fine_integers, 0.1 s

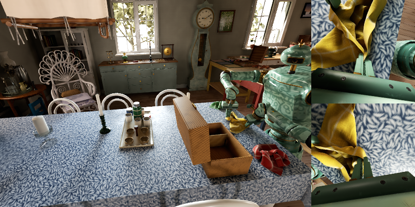R 507 -47 52, -3 2 -100, 96 -27 -3, 5. L 410 65 27, 4 -43 -90, -100 -4 -3, 3. Base. Camera 1157 922 683, -6 -90 -44, -100 9 -3
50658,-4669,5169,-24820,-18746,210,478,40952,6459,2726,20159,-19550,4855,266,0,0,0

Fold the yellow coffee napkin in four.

52161,-5757,5425,-25353,-18685,-13,0,40086,6799,2488,19916,-19754,4477,55,4,12,0
